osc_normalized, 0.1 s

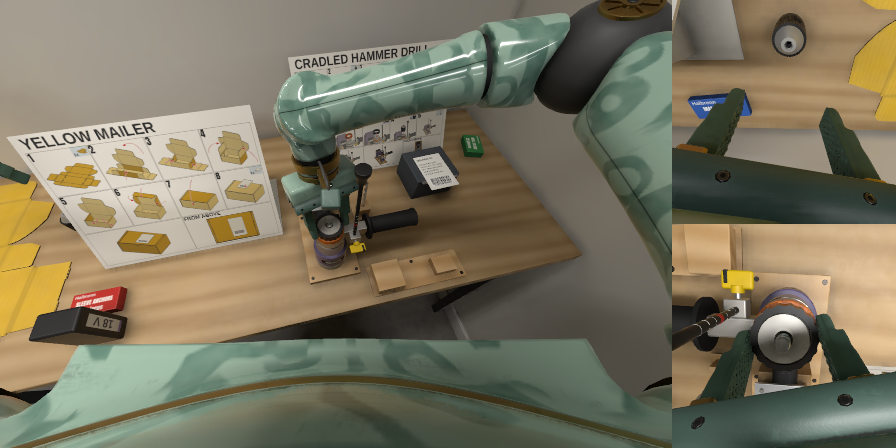R 348 9 160, -21 -11 -97, -46 89 0, 55. L 447 654 191, 24 -2 -97, 5 100 -1, 67. Base. Camera 115 -1 553, 51 -1 -86, -1 -100 0

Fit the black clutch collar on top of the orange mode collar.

[-0.006, -0.004, 0.000, 0.000, 0.000, 0.000, 0.19, 0.000, 0.000, 0.000, 0.000, 0.000, 0.000, -0.21, 0.000, 0.000, 0.000]
